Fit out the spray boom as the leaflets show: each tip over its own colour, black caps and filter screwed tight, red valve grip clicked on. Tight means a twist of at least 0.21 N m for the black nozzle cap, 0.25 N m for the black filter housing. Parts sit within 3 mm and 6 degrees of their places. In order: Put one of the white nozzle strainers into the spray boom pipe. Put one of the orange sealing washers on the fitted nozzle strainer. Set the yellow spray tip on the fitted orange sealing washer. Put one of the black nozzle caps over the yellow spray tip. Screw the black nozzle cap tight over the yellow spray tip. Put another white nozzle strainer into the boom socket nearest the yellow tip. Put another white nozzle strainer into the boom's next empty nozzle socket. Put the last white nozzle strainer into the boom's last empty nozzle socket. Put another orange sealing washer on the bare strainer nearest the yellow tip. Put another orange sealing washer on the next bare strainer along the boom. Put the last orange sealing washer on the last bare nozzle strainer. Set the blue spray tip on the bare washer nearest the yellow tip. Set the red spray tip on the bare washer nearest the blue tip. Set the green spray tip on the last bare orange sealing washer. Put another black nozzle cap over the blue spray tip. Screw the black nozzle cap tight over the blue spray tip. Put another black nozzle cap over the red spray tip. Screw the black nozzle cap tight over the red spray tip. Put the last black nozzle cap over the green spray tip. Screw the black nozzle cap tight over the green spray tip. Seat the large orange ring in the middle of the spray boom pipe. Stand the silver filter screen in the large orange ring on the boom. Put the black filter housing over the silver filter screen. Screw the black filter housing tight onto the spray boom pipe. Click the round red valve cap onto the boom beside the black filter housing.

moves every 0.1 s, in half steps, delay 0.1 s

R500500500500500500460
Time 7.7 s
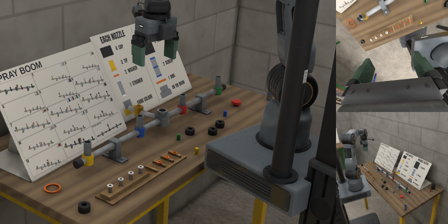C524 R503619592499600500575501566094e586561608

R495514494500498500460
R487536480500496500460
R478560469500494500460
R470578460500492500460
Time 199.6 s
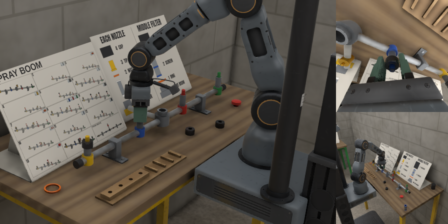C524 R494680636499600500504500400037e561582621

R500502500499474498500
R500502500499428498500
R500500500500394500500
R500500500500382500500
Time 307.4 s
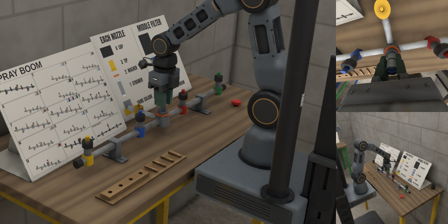C524 R511678660500600500559500581021e571580625

R500512500
R500520500
R500516500
hold
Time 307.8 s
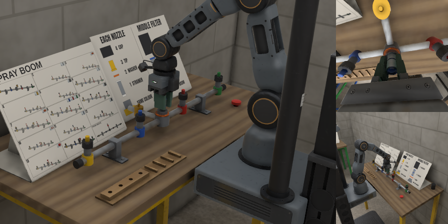C524 R511681660500600500559500581021e569580625

hold
R500500500500500500511
hold
hold
hold
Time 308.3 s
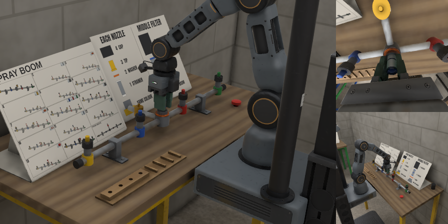C524 R511681660500600500559500581026e569580626

hold
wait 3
R501472502500500500525
R501444504
R505434525503500503500
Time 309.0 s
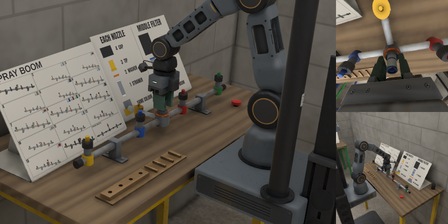C524 R511679660500600500559500581032e570580625

R510446549505500506500
R520466578508500509500
R527488598510500512500
R527500608510500515500
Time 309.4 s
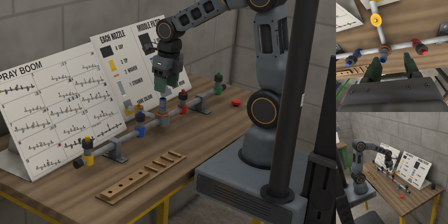C524 R514667670495600504559500581057e576578623

R527502608512500516500
R527500611513500515500
R529500610513500515500
R528500613513500515500
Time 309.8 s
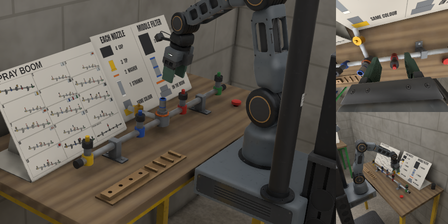C524 R519667693484598511559500581057e575579630

R527500611513500515500
R527502611513500515500
R528502613513500515500
R529500610513500515500
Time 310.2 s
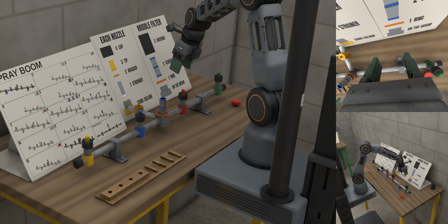C524 R525667717473594520559500581057e574583640

R527500611513502515500
R527500611513502515500
R529500610513500515500
R529500610513500515500
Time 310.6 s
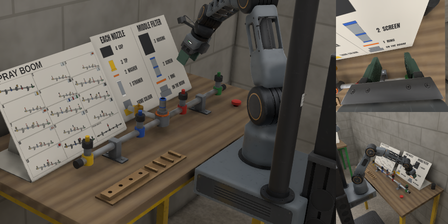C524 R532666741463588528559499581057e575589654

R527502611514500517500
R520504612516500518500
R507508610515500521500
R481520601514502520500
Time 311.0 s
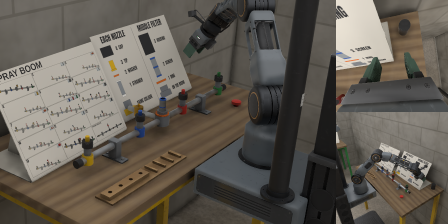C524 R537666765452580536559498581057e577599669

R452534591512502516500
R429544580510500518500
R424548568511500519500
R443550547509500513500
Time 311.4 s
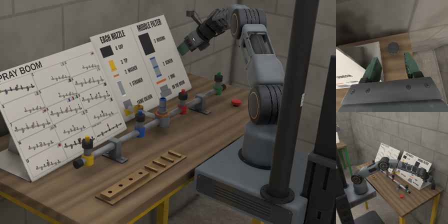C524 R529672785443570542559499581057e574619683

R464548526505500506500
R482532510
hold
hold
